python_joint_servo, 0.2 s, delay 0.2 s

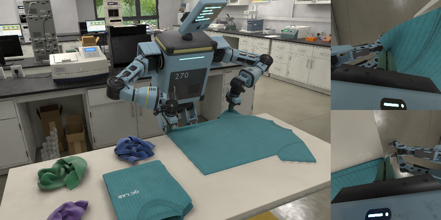R joints 86 56 -95 124 78 -82 -20, 304 -235 829, -25 1 -97, -97 1 25, 3. L joints 82 68 -100 140 70 -80 -17, 208 268 833, -27 0 -96, 96 -1 -27, 3. Torso joints 460. Base. Camera 1585 -770 1516, -86 35 -37, 38 92 -3
right.servo_j([1.496, 0.970, -1.657, 2.162, 1.369, -1.433, -0.354])
right.gripper.move(0.003)
left.servo_j([1.423, 1.191, -1.738, 2.451, 1.226, -1.399, -0.288])
left.gripper.move(0.003)
torso.move(0.460)
base.move(0.000, 0.000, 0.000)

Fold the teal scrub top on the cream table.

right.servo_j([1.496, 0.972, -1.657, 2.165, 1.372, -1.436, -0.351])
right.gripper.move(0.001)
left.servo_j([1.420, 1.194, -1.739, 2.453, 1.226, -1.399, -0.288])
left.gripper.move(0.000)
